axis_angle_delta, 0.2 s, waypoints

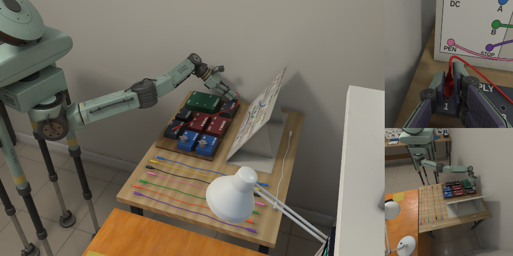R 608 726 82, 74 29 -61, 37 -93 2, 11. Base. Camera 1273 -654 1059, -43 66 -61, 84 54 0

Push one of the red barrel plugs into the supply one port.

position: -0.7 -0.3 -0.1; rotation: -0.55 0.83 0.08 0.5; gripper: 0.0
